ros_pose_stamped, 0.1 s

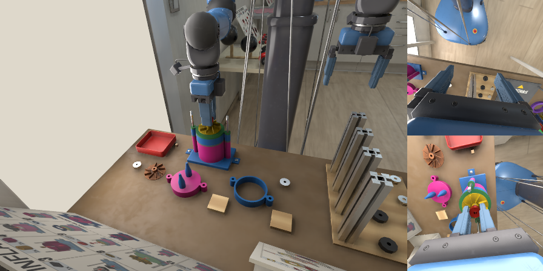R 368 -168 146, 0 0 -100, -100 -2 0, 23. L 213 171 215, 0 0 -100, 0 100 0, 94. Base. Camera 830 22 462, -73 -33 -60, -36 93 -8
right_pose: {position: {x: 0.3677, y: -0.1676, z: 0.1455}, orientation: {x: -0.712, y: 0.702, z: -0.001, w: 0.001}}
right_gripper: {position: 0.0234}
left_pose: {position: {x: 0.2125, y: 0.1711, z: 0.2151}, orientation: {x: 0.000, y: -1.000, z: 0.000, w: 0.000}}
left_gripper: {position: 0.0940}
base: {forward: 0.0000, left: 0.0000, turn_left: 0.000}

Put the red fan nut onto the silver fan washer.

right_pose: {position: {x: 0.3676, y: -0.1677, z: 0.1453}, orientation: {x: -0.526, y: 0.851, z: -0.001, w: 0.000}}
right_gripper: {position: 0.0200}
base: {forward: 0.0001, left: 0.0001, turn_left: 0.000}
